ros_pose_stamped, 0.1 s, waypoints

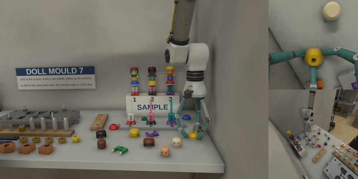R 170 -703 11, 0 0 -100, 95 30 0, 38, tips 0 -24 199, 23 13 199, -21 13 199. Base. Camera -541 -339 344, 96 -20 -20, -21 -98 -3
pose: {position: {x: 0.1702, y: -0.7034, z: 0.0114}, orientation: {x: 0.593, y: 0.806, z: 0.000, w: 0.002}}
gripper: {position: 0.0375}
thumb: {thumb_x: 0.0000, thumb_y: -0.0244, thumb_z: 0.1991}
index: {index_x: 0.0228, index_y: 0.0135, index_z: 0.1990}
middle: {middle_x: -0.0212, middle_y: 0.0126, middle_z: 0.1991}
base: {forward: 0.0000, left: 0.0000, turn_left: 0.000}

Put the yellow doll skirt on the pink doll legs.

pose: {position: {x: 0.1707, y: -0.7027, z: 0.0168}, orientation: {x: 0.593, y: 0.806, z: 0.000, w: 0.001}}
gripper: {position: 0.0225}
thumb: {thumb_x: 0.0000, thumb_y: -0.0183, thumb_z: 0.1977}
index: {index_x: 0.0150, index_y: 0.0086, index_z: 0.1971}
middle: {middle_x: -0.0135, middle_y: 0.0077, middle_z: 0.1972}
base: {forward: 0.0001, left: 0.0001, turn_left: 0.000}
